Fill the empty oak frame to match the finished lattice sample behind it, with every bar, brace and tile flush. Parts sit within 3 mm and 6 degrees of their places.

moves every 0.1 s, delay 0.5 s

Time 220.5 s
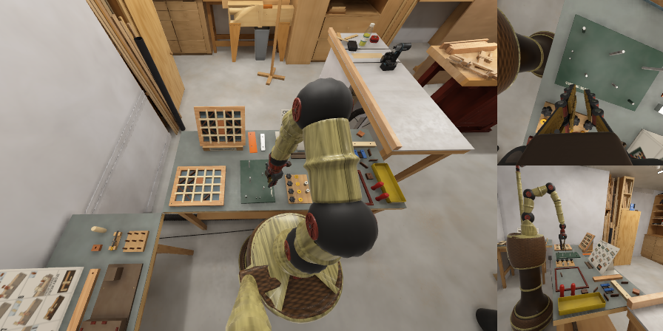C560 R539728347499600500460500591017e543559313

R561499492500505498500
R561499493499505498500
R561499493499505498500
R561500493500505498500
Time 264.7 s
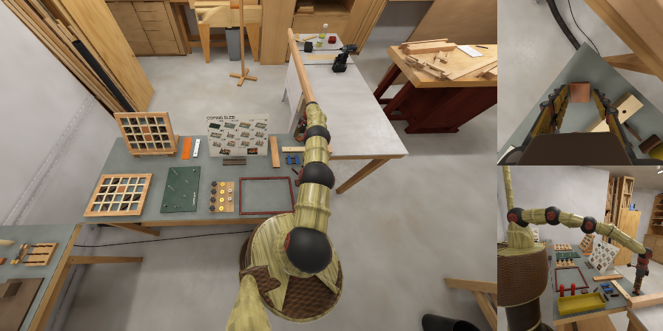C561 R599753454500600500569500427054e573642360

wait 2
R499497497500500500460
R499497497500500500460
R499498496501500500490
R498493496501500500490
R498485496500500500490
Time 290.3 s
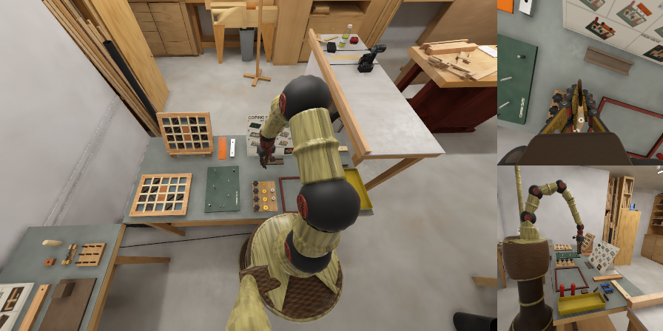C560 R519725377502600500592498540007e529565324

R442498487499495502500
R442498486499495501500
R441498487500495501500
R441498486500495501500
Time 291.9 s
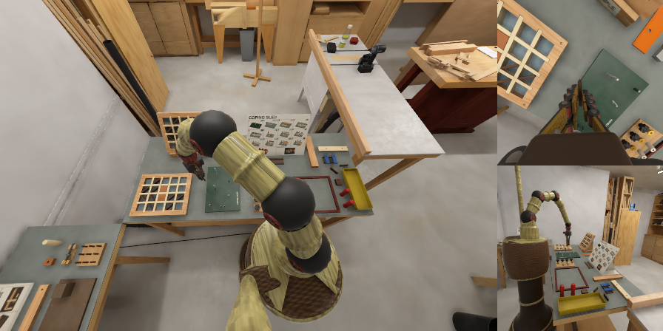C560 R425725357502600501576498565007e479578310

R467518492500497502500
R477513494500498501500
R485509496
R493506498501499501500
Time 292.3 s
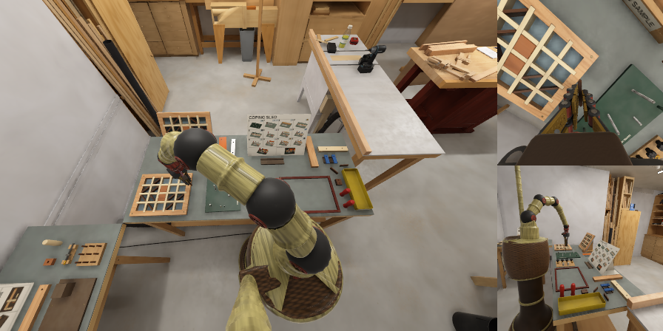C560 R405735352502600501572498570007e466592309

R499504499
R501500500
hold
hold
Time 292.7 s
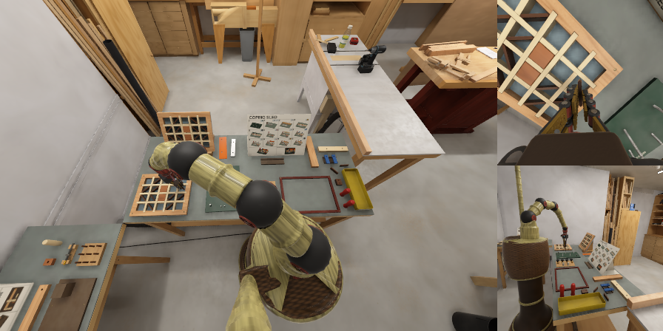C560 R394742350502600500569499572007e460601308

hold
hold
hold
R502498499
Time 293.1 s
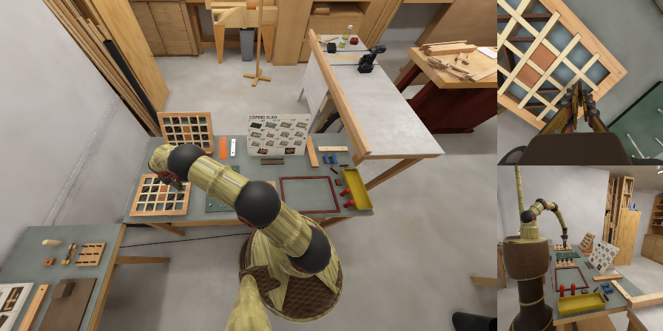C560 R393743350501600501569499572007e459603308

R504498500
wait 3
R501502499
R501505498
R502506498
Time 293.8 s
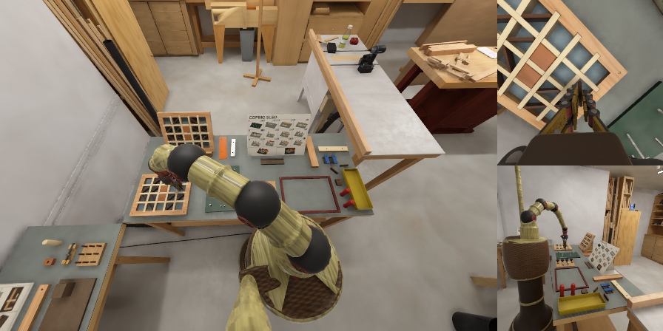C560 R394744350501600501569499572007e460602308

R502504499
R502505499
R502506499
R501507499
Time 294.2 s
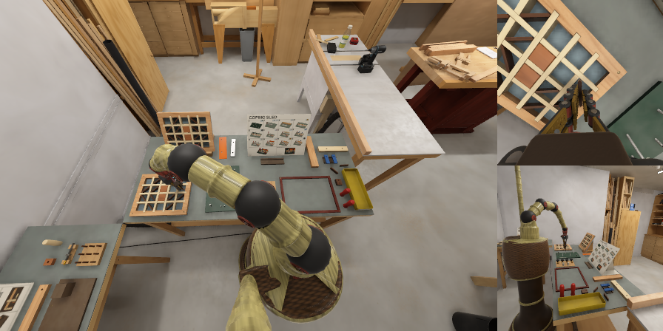C560 R393745350501600501569499572007e459604308

R501505499
R501503499
hold
R502498499
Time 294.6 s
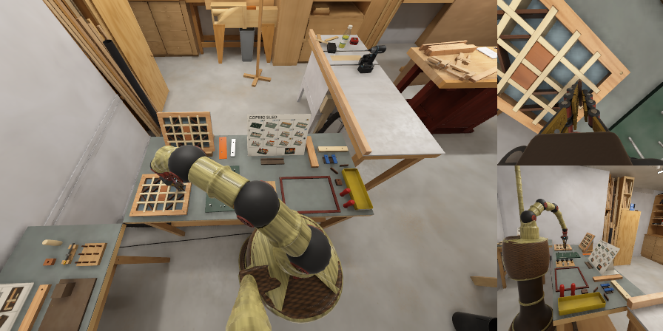C560 R394748350501600501569499572007e459606308

hold
hold
R501498499500500500510
R501498499500500500507
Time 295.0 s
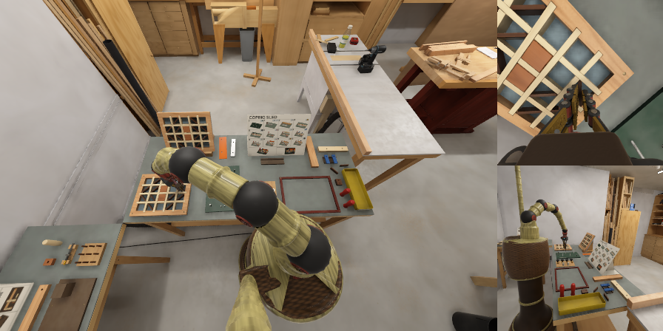C560 R394750350501600501569499572007e458607308

hold
hold
hold
hold
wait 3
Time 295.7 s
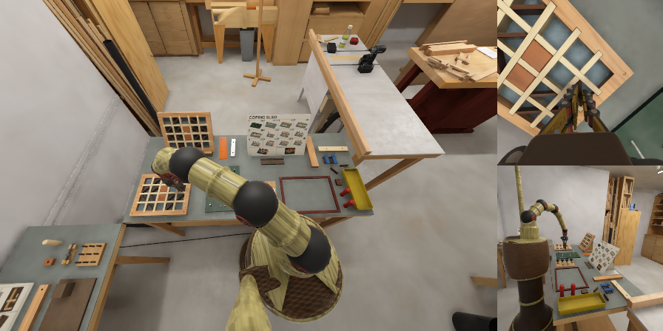C560 R394750350501600501569499572008e458607308

hold
R505491500
R511482501500500500503
R522474503
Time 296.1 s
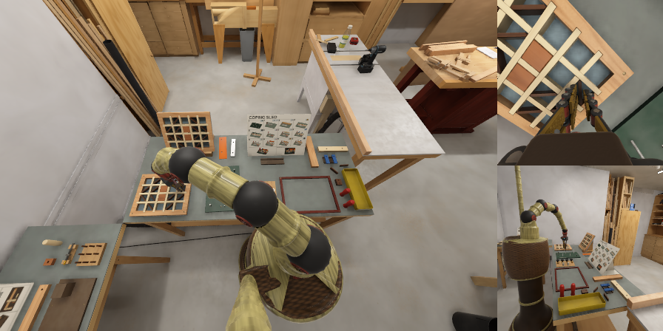C560 R393750350501600501569499572014e458607308

R534471504
R544468506500501500500
R549467507
R553469508
R554474508499501499500
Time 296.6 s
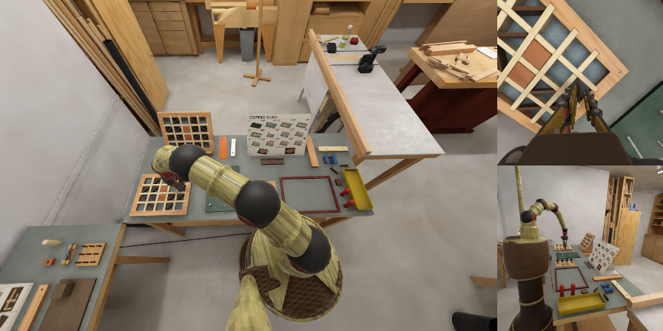C560 R398745350501600501569499572014e462601308

R556481508
R559490508500501499500
R561496509500501499500
R561498509
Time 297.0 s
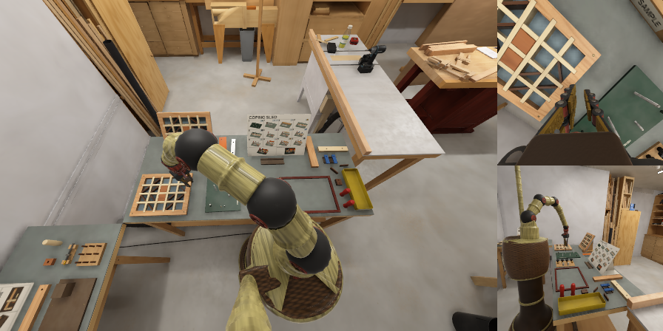C560 R416733353500600501570499572017e472585309

R560498509500501499500
R560498509
R560498508500501499500
R560498509
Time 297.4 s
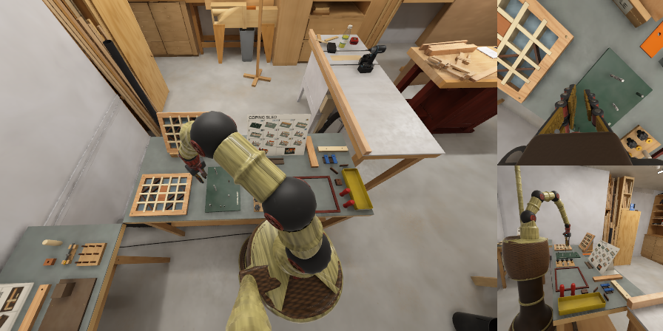C560 R438728357500600501571499571017e485575311

R560499509500501499500
R561499509500501499500
R561498508
R561498508500501499500
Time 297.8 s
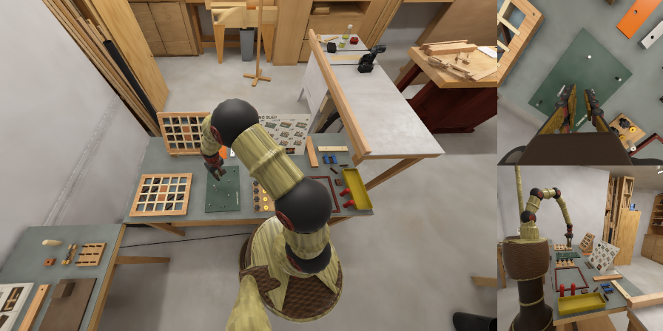C560 R465728361500600500572500570017e497570315

R560499509
R560499509500502499500
R560498509
R561498509
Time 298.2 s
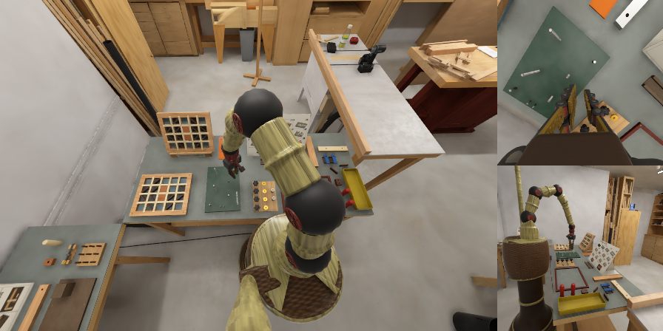C560 R485728364500600500572500569017e510567318

R561499509501501499500
R561499509
R560499509
R560498509500501499500
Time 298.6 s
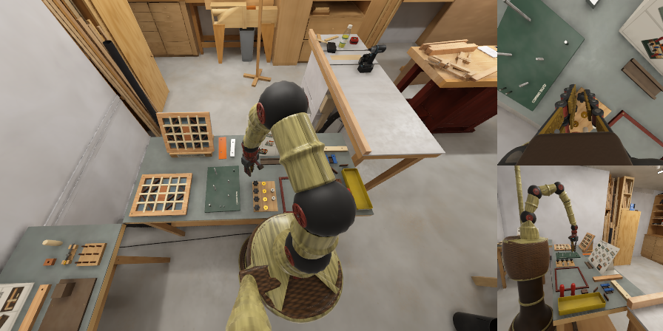C560 R512728367500600500573500568017e523565321

R561499509
R561499509500501499500
R561499509
R560498510500501499500
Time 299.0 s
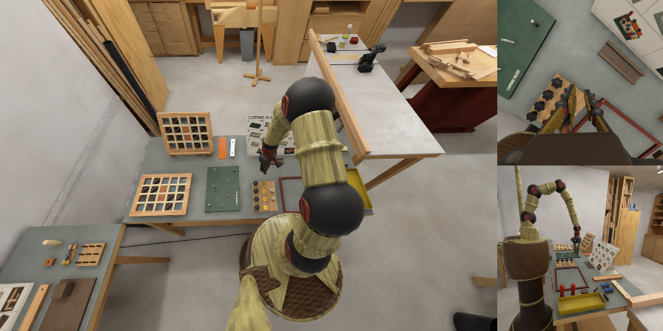C560 R535728371499600500574500567017e537565323

R560498510
R560498510500502498500
R560499509
R559498509
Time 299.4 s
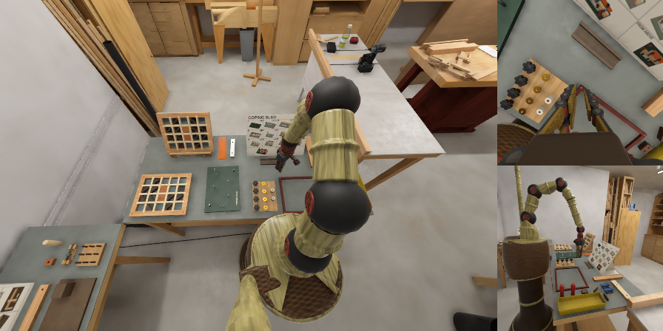C560 R559728374499600500575501566017e551566325

R559498509501501499500
R559498509
R559499509500501499500
R559500509
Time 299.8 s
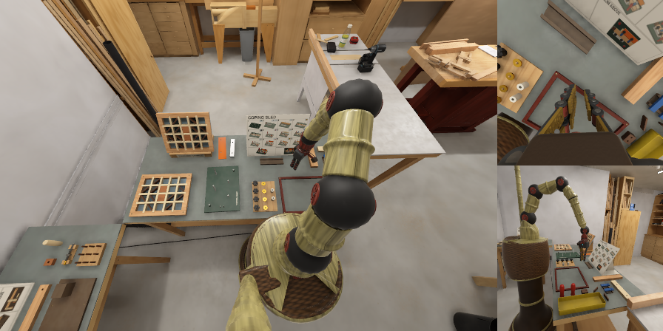C560 R580728378499600500576501565017e564569326

R558506508500501499500
R557511509
R554517508500501499500
R551518508
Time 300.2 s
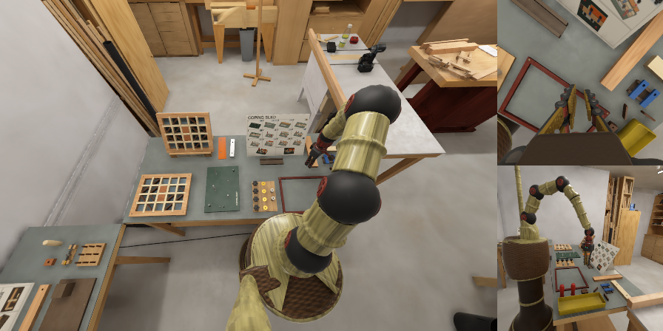C560 R603728381499600500577501564017e577573326

R544517506
R536512505501501498500
R526508503
R518505503
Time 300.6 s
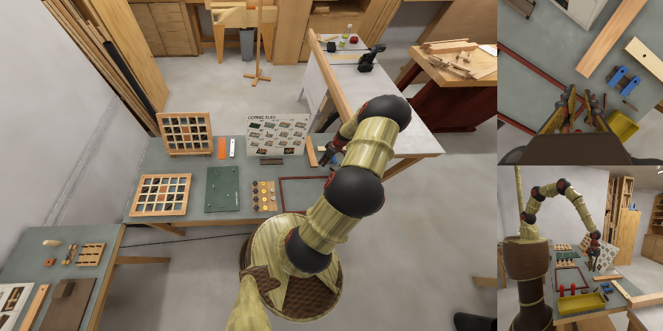C560 R628734385498600500578501563017e590583328

R508504501
R502504500
hold
hold
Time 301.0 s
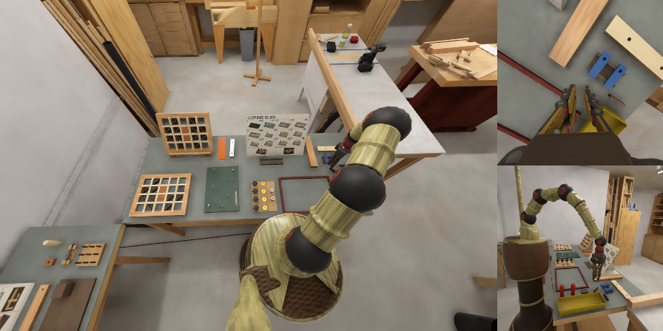C560 R641739387499600500578501563017e598592329

hold
hold
hold
hold
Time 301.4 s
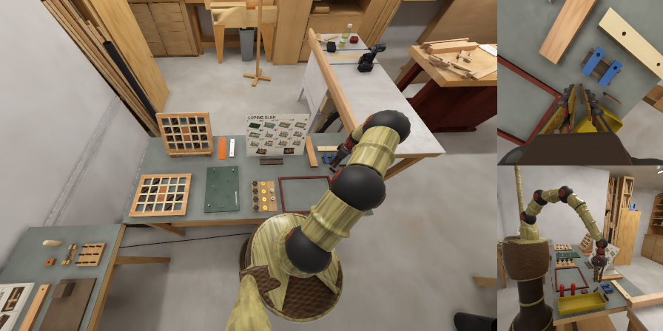C560 R643742387500600500578500563017e600595330

R498498499
R497498498
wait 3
R506506493
R512514487
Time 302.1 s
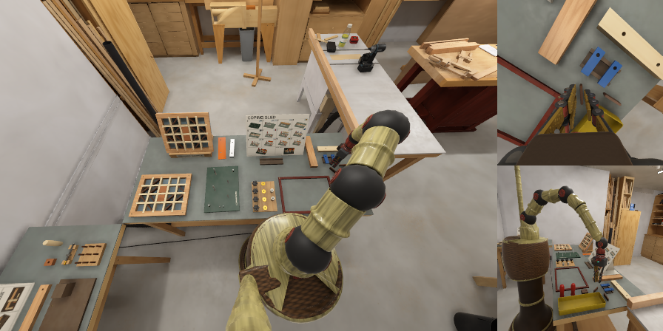C560 R643741387500600500578500563017e599594330

R513519486
R510517491500499500500
R504515495
R501513497
R499510498
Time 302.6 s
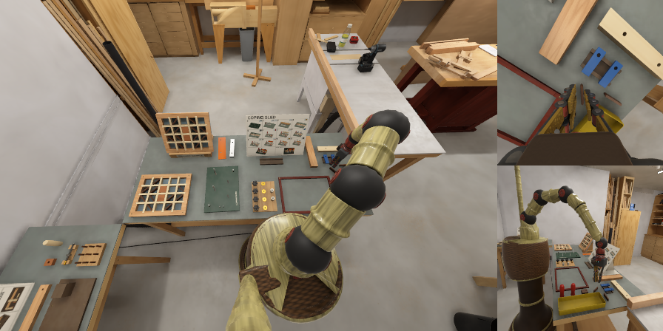C560 R645743386500600500578500563017e602596330

R499506499
R499503499
hold
hold
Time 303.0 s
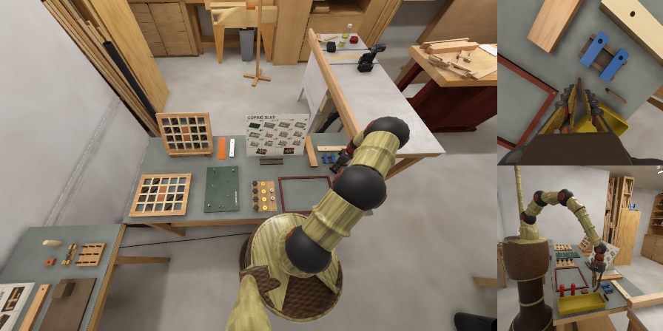C560 R647751383499600500578501563017e604602330

hold
R499498498500500500483
hold
hold
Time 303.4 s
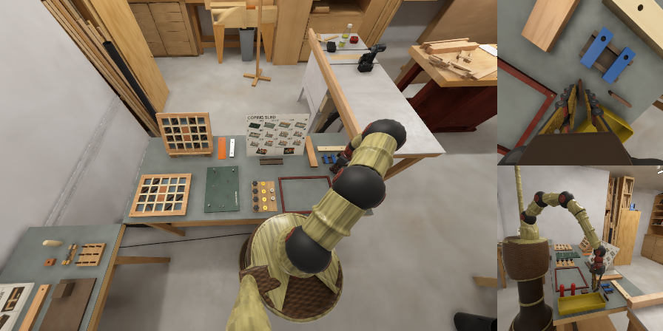C560 R648754383500600500578500563017e605604331

hold
hold
hold
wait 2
R499493499
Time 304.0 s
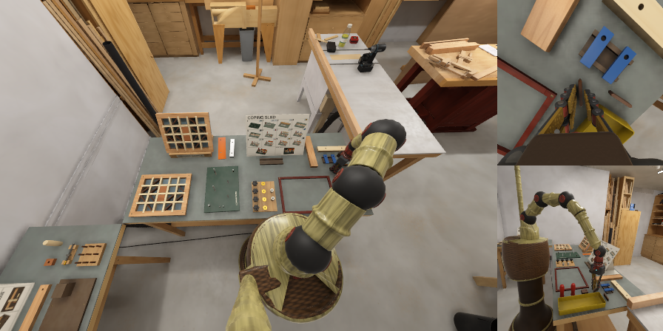C560 R648754383500600500578500563011e605604331

R499484499
R498472499
R494461498
R483457498
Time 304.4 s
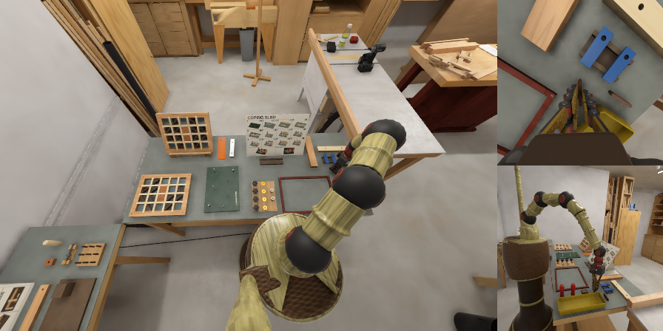C560 R648754383500600500578500563007e605604331

R467460497
R454468495
R447472495500499501500
R446476495
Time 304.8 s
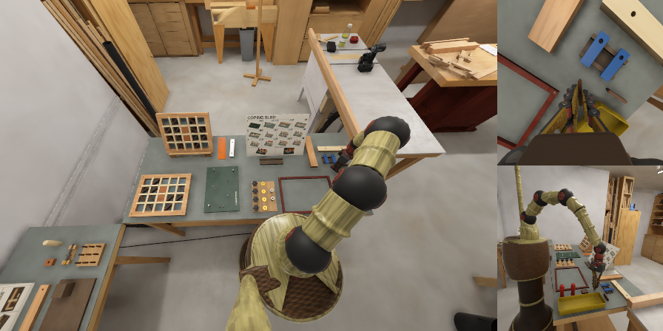C560 R647745382500600500578500563007e602596328

R445479495500499501500
R444485494499499501500
R442490495
R441496495
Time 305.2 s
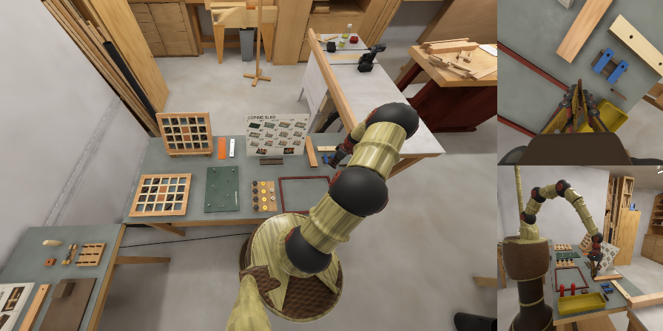C560 R631731382501600500577499563007e592581326

R441498495500499501500
R441498494
R441498494500499501500
R441498494500499501500
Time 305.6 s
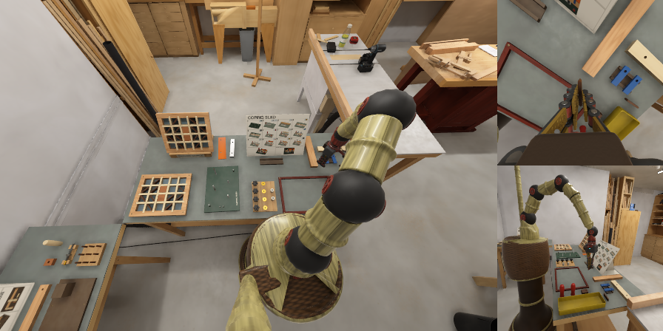C560 R607725380500600500577500564007e579572324

R440499494500499501500
R440500494500499501500
R441499495
R441499494500499501500
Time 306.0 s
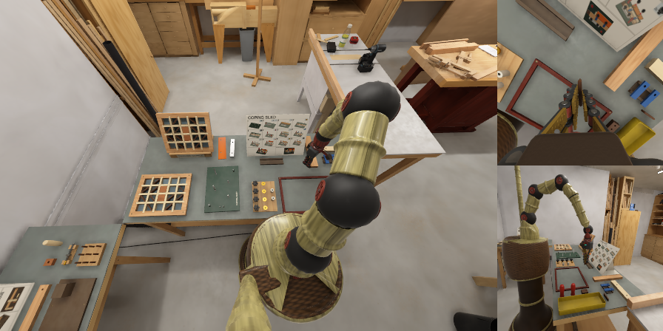C560 R586725379501600500576500565007e567567324

R441498495
R441498495500499501500
R441499495
R441499494
